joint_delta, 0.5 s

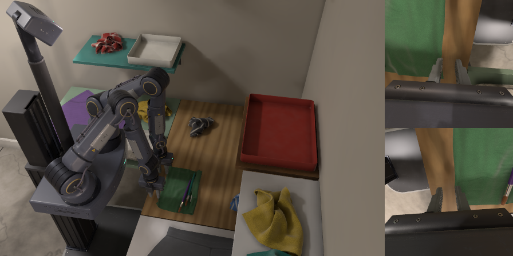R joints -55 73 -27 117 -120 -11 76, 322 -3 776, 3 0 -100, 100 -6 3, 25. L joints -22 61 -19 127 -137 5 55, 330 141 776, 3 0 -100, -100 6 -3, 25. Torso joints 568. Base. Camera 681 -927 2154, -13 70 -70, 99 16 -2

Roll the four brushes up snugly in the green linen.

R476487481510496479511500 L478481483512510482497500 B500500500
